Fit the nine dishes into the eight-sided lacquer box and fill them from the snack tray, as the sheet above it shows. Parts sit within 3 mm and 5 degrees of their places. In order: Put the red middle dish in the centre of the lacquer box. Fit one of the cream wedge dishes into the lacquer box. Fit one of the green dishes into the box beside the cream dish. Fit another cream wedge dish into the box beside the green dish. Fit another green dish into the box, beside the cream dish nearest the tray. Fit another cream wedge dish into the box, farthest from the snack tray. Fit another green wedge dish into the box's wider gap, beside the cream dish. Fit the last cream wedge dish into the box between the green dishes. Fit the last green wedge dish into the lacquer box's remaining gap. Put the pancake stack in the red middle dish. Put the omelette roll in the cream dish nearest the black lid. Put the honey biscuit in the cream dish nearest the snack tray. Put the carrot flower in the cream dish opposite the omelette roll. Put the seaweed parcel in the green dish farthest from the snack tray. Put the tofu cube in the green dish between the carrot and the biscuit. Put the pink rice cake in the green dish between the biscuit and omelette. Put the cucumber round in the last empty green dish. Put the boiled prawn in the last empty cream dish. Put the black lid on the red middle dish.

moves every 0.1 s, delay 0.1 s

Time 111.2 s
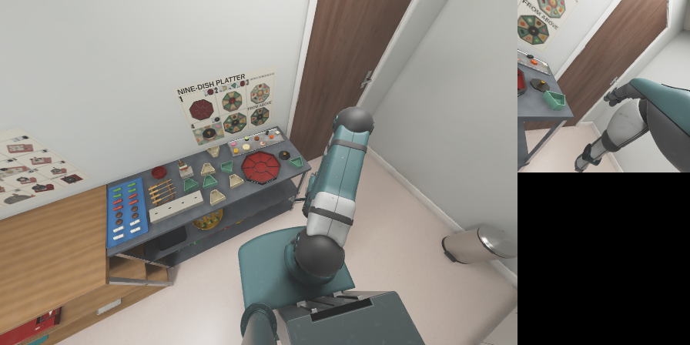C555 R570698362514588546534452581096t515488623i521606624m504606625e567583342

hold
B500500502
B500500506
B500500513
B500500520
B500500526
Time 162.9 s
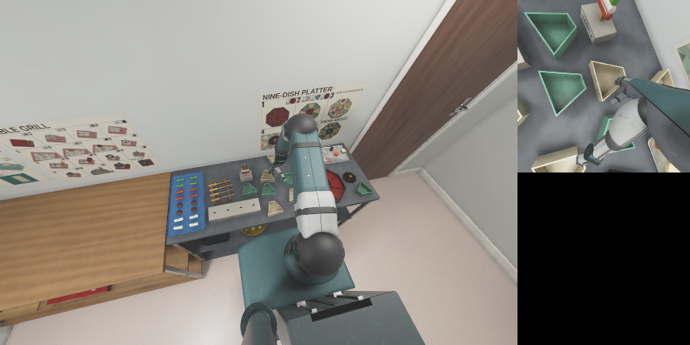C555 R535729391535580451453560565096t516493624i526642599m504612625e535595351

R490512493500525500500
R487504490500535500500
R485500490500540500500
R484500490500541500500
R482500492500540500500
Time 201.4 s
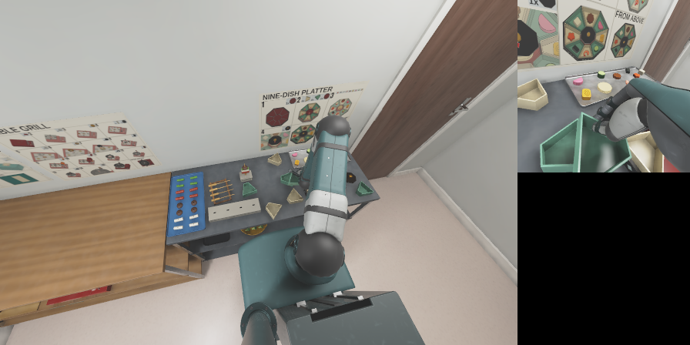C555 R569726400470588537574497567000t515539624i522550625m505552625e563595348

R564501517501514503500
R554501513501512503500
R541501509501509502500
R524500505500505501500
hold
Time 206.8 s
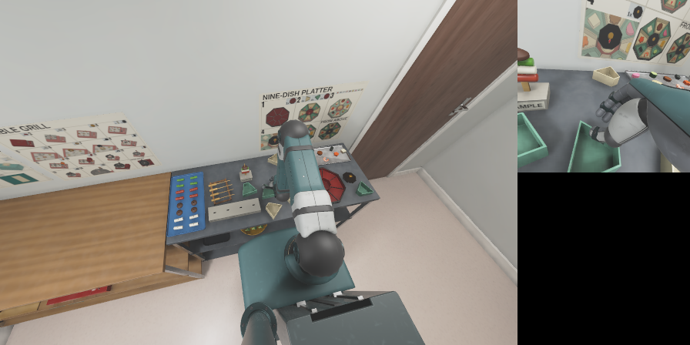C555 R520734384460589523540495591018t515531624i521563625m505564625e531602353

Rt500500501i500500501m500499501
R500500500501500500500t500505499i500496499m500499500
Rt500496501i500502500m500501500
R500500500500500500500t500498501i500502500
hold
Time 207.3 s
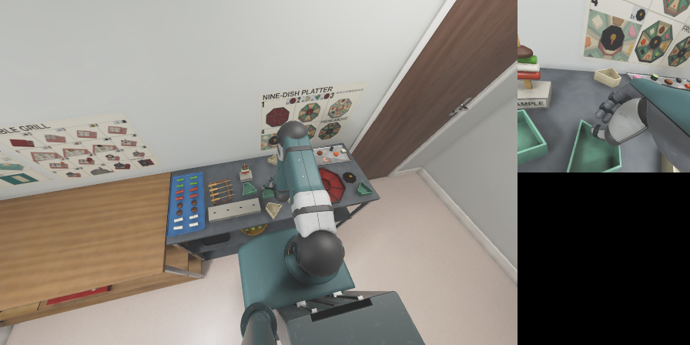C555 R519734384461589523540494592015t515532624i521562625m505563625e531603353

R500500500
R500505500
R500510500
R501514500500499499500
R501514500
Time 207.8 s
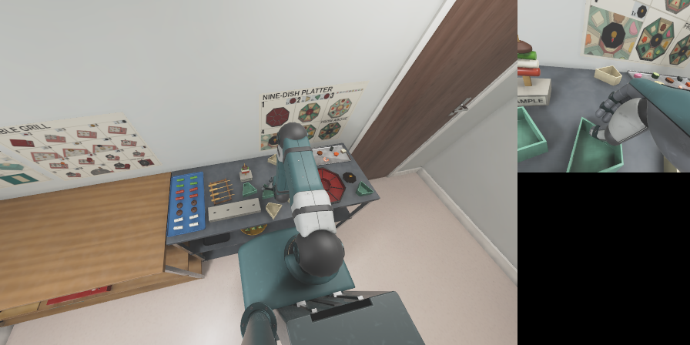C555 R519738384461589523539494592017t515531625i521563625m505563625e531606353

R500512500
R500510500
hold
hold
hold
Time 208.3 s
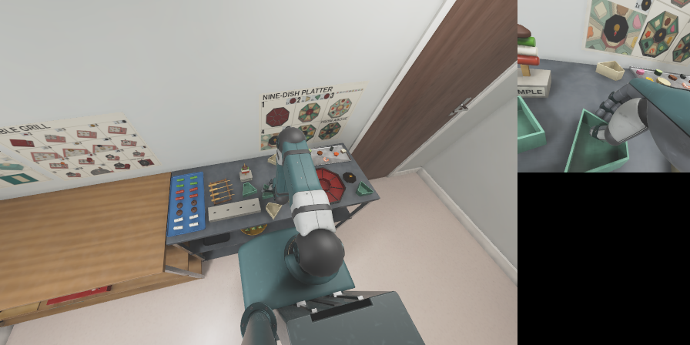C555 R519742384461589523539493592017t515531625i521563625m505563625e531610354

Rt500506499i500496500m500496500
Rt500506499
Rt500505500i500495500m499496500
Rt500503500i500495500m499496500
Rt500503500i500495500m500496500
Rt500504500i500495500m500496500
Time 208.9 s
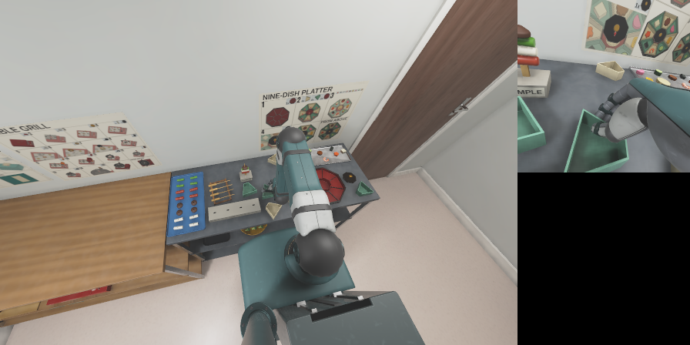C555 R519742384461589523539493592005t515537624i521557625m504557625e531610354

Ri500495500m500496500
R500501500t500499500i500500499m500496500
R500501500t500501499i499497499m500501500
Rt501513495i499491496m500498498
Rt502524491i498484494m501495497
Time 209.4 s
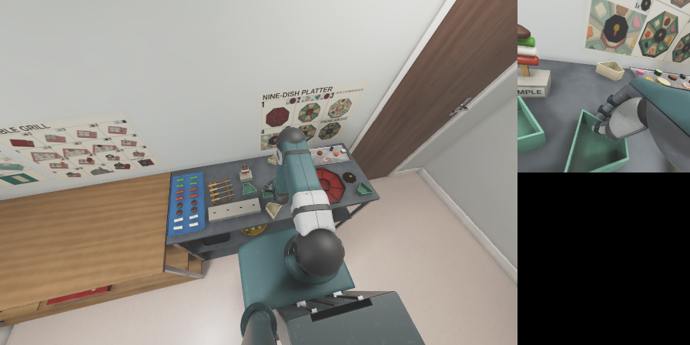C555 R519742384461589523539493592001t516538624i521554626m504554625e531610354

Rt503529487i498480491m501492496
R500497500m501491496
R500492500i499480490m500491495
R501490500501501501500i497481491m500490495
Ri497482491
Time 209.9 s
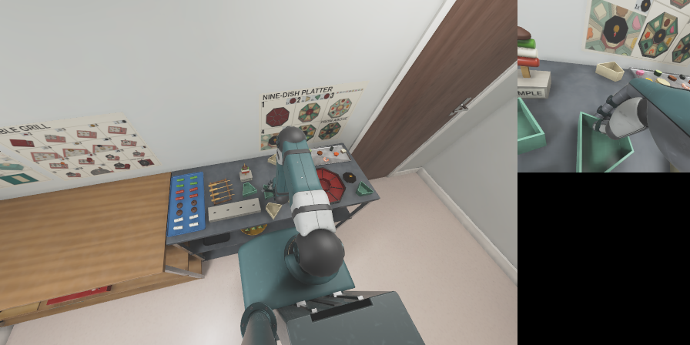C555 R519740384461589523539493592000t515541624i522552625m504554625e531608353

R500498500500500500500
hold
hold
R500502500
R500505501
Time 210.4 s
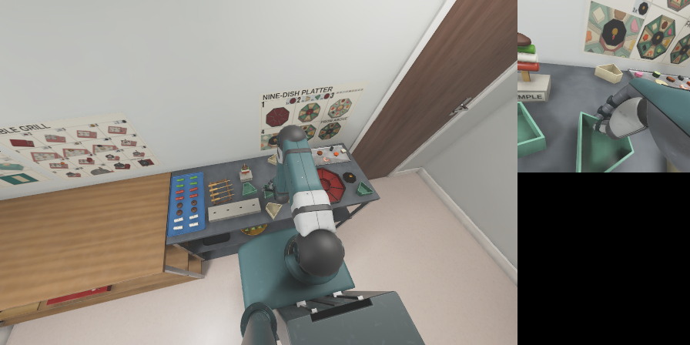C555 R520739384461589523539493592000t515541624i521552625m504554625e531608353

R499507501
R499506500
R500504499
R500501500
hold
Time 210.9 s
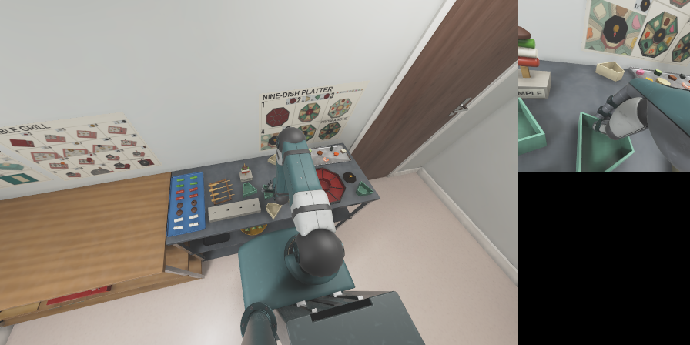C555 R519742384461589523539493592000t515541624i521552625m504554625e531611354

hold
hold
Rt503521491i498486494m500492496
Rt501507498i499495499m500497499
Rt500499500i501501500m500501500
Rt500497500i501503499m500503500
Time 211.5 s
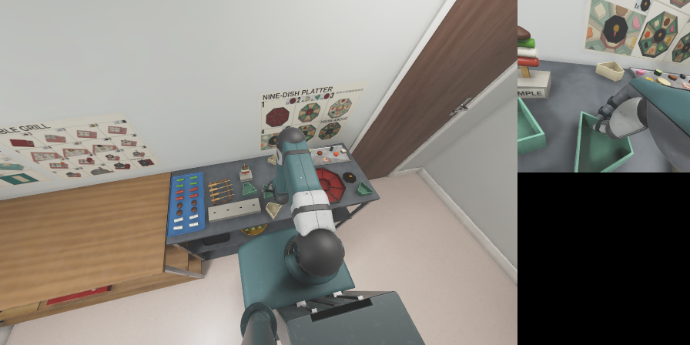C555 R519741384461589523539493592000t515540624i520553626m504554625e530610354

Rt500496500i501508501m500505500
Rt500492500i500510500m500509500
Ri500507500m500506500
Ri500503499
hold
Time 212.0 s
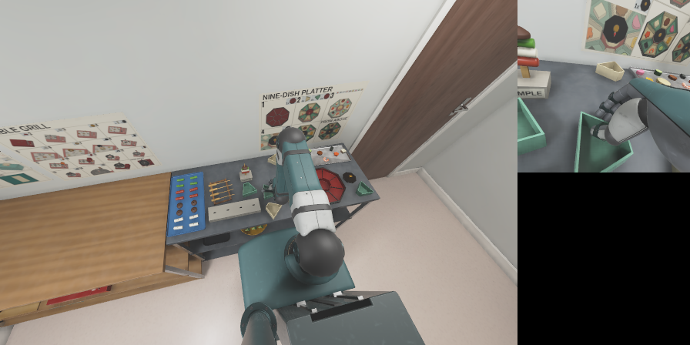C555 R519741384461589523539493592016t515532624i521563626m504563625e531610354

hold
hold
hold
R500501500
R500502500500499499500
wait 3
Rt500505500i500495500m500496500
hold
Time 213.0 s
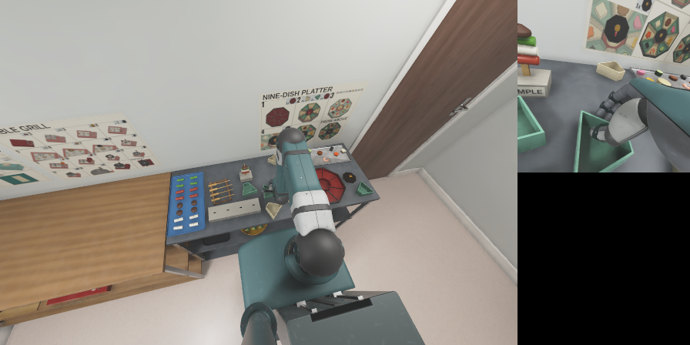C555 R519742384461589523538493592017t515531624i522563625m504563625e530611354

Rt500505500i500495500m500496500
Rt500505500i500495500m500496500
Rt500504500i500495500m500496500
Rt500504500i500494500m500496500
Rt500505500i500495500m500495500
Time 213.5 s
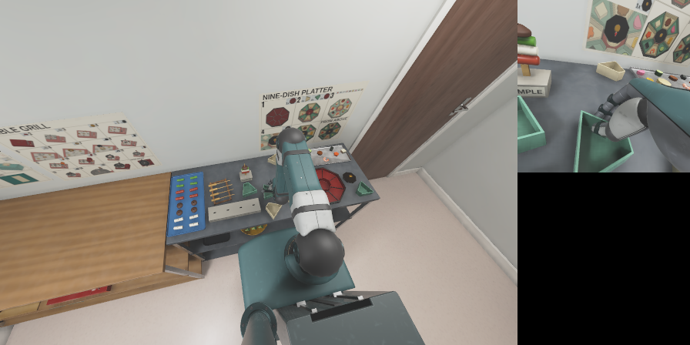C555 R519742384462589523538493592002t515538624i522555626m504556625e530611354

Rt500500499i499499500m500495500
R500500500t501506498i499495498m500499499
Rt502518493i498488495m500496497
Rt503528487i498482491m501494495
Rt504529486i498481491m501492496
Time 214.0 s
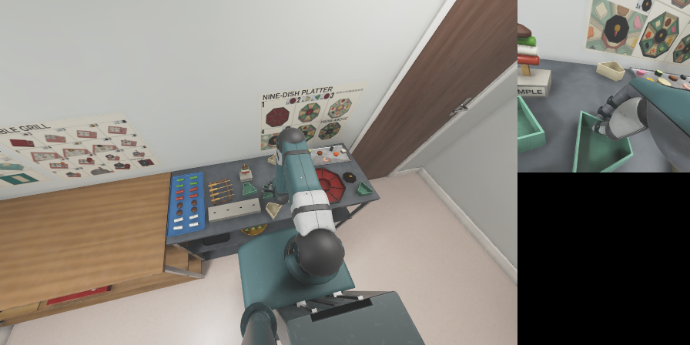C555 R519742384462589523538493592000t515540624i521552626m504553625e531611354

R500498500i498480490
R500495500i496482491m500490495
R500493500500501501500
R500492500i498481491
R500494500
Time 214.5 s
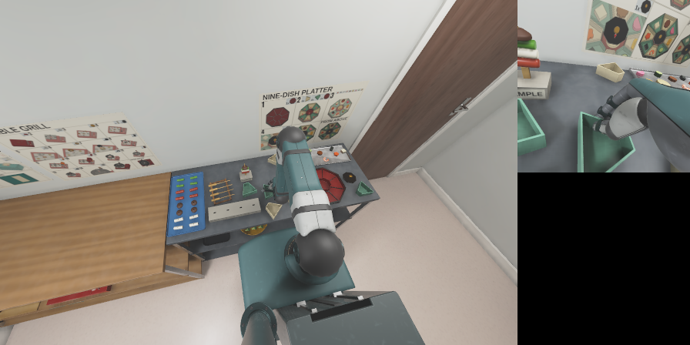C555 R519740384461589523539493592000t515541624i521552625m504554625e531608353

hold
R500499500
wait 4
R499500500
hold
hold
hold
R500502500
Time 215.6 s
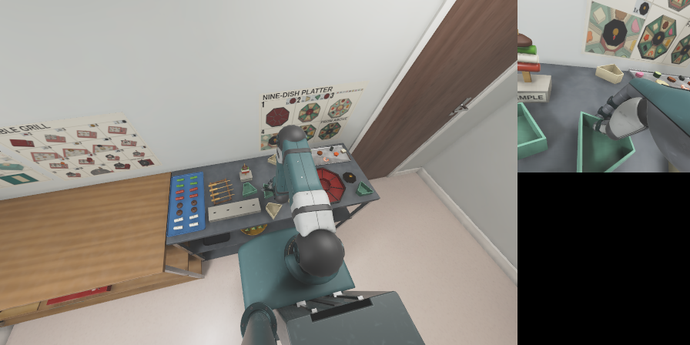C555 R519739384461589523539493592000t515541624i520552626m504554625e530608353

R501505500
R501506500
R501506500
R500504499
hold
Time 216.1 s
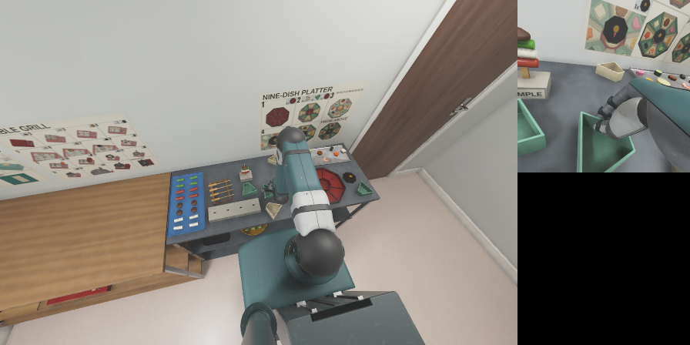C555 R519741384461589523539493592000t515541624i520552626m504554625e531610354

R500500500
hold
Rt503521491i499485493m501493496
Rt501507498i500495498m500497499
Rt500499500i501501500m500501500
Rt500497500i501503500m500503500
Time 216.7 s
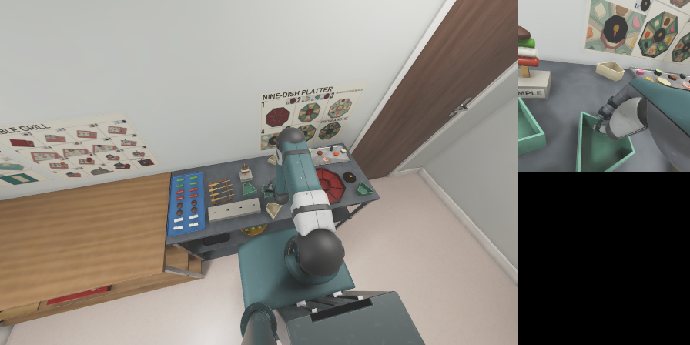C555 R519742384461589523539493592000t514540624i520553626m504554625e531611354

Rt500496500i500505500m500505500
Rt501491500i500511500m500509500
Rt501493500i500508500m500506500
Rt501496500
hold
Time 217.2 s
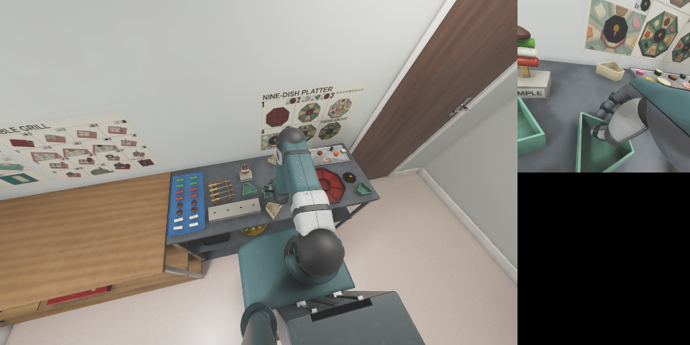C555 R519742384461589523539493592017t515531624i521563626m504563625e531610354

hold
Ri501499500
hold
hold
hold
R500501500500499499500
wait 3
Rt500505500i500494500m500496500
hold
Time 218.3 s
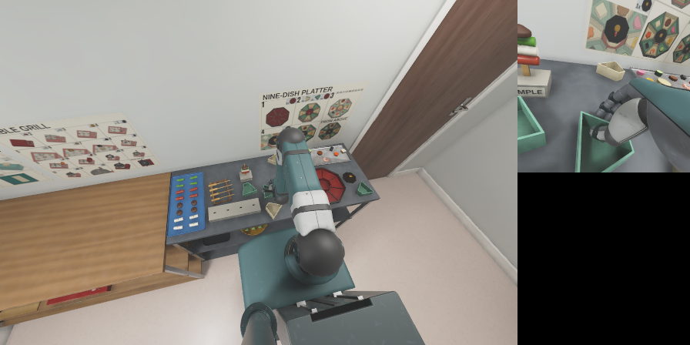C555 R519742384461589523538493592017t515531624i522562626m504563625e530611354

Ri500494499m500496500
Rt500504500i500494499m500496500
Rt500504500i500495500m500496500
Rt500504500m500496500
Ri499499500m500496500
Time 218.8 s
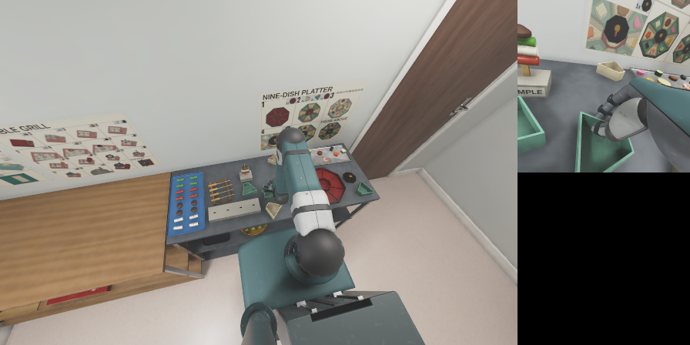C555 R519742384461589523538493592003t515537624i522554625m504556625e530611354

Rt500499500i499501500m500495501
Rt500506498i499495498m500499499
Rt501518493i499488495m501496497
Rt503528488i499482492m501494495
Rt504529486i498481491m501492495
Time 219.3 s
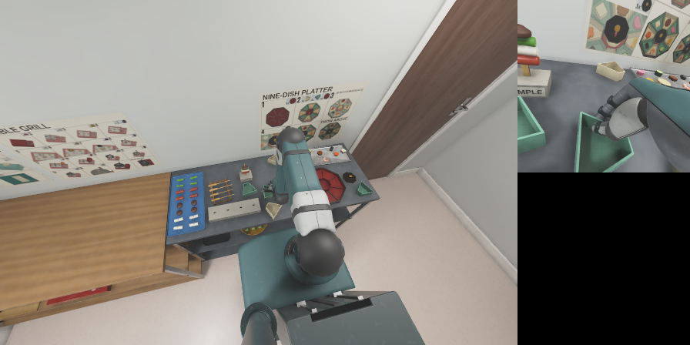C555 R519742384462589523538493592000t515539624i521552625m504554625e530611354

R500497500
R500491500500501501500t504527487i500480491
R500490500i497481491m500491495
hold
R500498500
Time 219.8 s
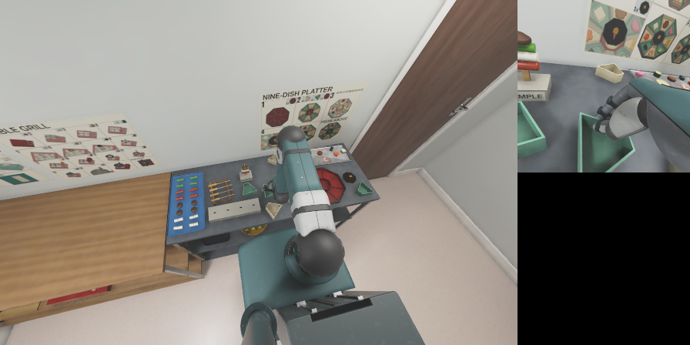C555 R519739384461589523539493592000t515540624i521552625m505554625e531608353

hold
hold
R500503500
R500505500
R500506501
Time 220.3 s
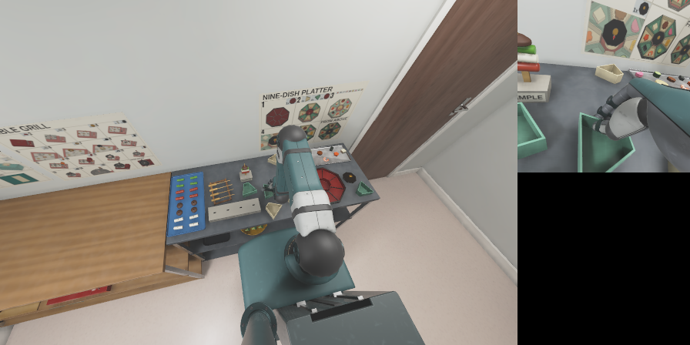C555 R519739384461589523539493592000t515540624i522551625m504554625e530608354

R500506500
hold
hold
hold
Rt502514495i498490496m500495498
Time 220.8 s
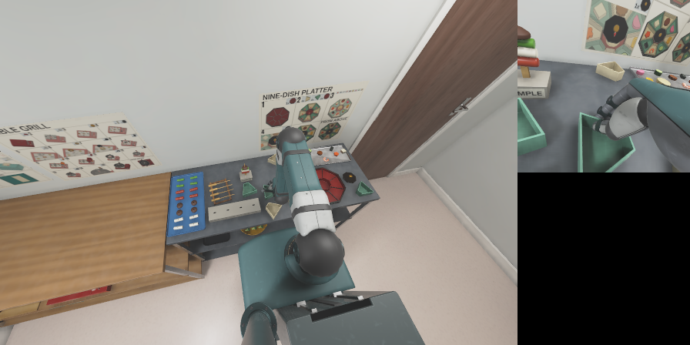C555 R519741384461589523539493592000t515540624i522551625m504554625e530610354

Rt501500500i500499500m500499500
Rt500498500i500502500m500502500
Rt500496500i501505500m500504500
Rt500493500i500512501m500509500
Rt500492499i500510499m500507500
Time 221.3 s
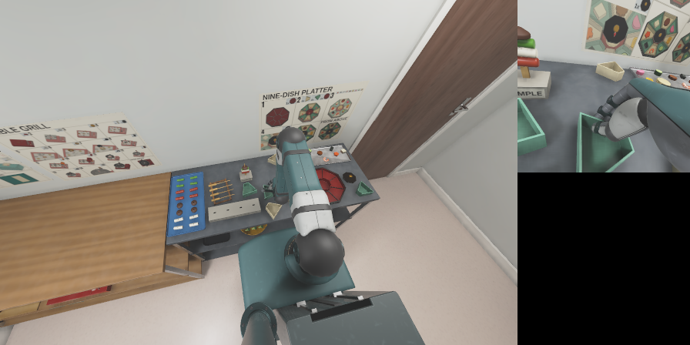C555 R519741384461589523539493592005t515537624i522555626m504557625e530610354

Rt500495500i499506499
Ri500501499
hold
hold
R500501500500499499500
R499502500
